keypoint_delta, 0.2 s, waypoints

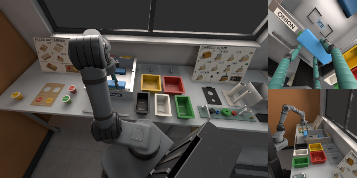R -153 578 496, 1 100 5, 10 -5 99, 78. Base. Head -42 52. Camera 738, 0 79 62, 100 0 0

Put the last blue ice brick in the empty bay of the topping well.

R485504544498501513498499495 B500500500 E499500
